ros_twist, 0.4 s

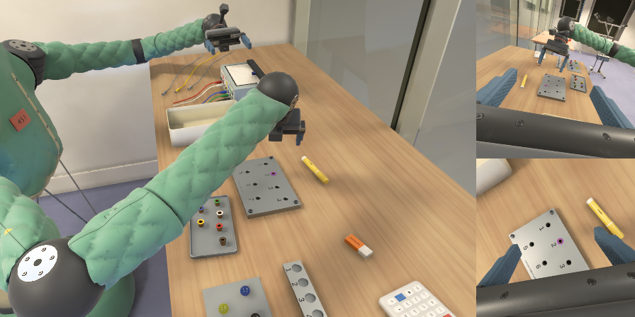R 841 -217 134, 11 48 -87, 98 -21 0, 110. L 773 141 266, 18 -98 -7, -98 -18 -1, 110. Camera 668 -947 623, 8 80 -59, 99 -13 -4

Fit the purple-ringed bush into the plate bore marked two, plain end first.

finished: true
